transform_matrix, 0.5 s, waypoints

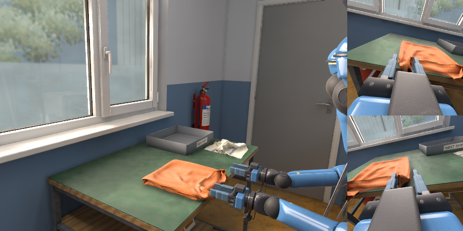R 473 -150 65, 100 -2 1, -2 -100 0, 43. L 475 106 64, 100 -1 1, -1 -100 0, 44. Base. Camera 186 983 546, 48 -86 -20, -87 -49 2
right matrix: -0.014 -0.024 1.000 0.473 -0.001 -1.000 -0.024 -0.150 1.000 -0.001 0.014 0.065; gripper: 0.043
left matrix: -0.015 -0.009 1.000 0.475 0.005 -1.000 -0.009 0.106 1.000 0.005 0.015 0.064; gripper: 0.044
base: 0.000 0.000 0.000

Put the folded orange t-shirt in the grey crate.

right matrix: 0.404 -0.012 0.915 0.484 -0.006 -1.000 -0.011 -0.144 0.915 -0.001 -0.404 0.149
left matrix: 0.407 -0.009 0.913 0.486 -0.003 -1.000 -0.008 0.100 0.913 0.000 -0.407 0.149
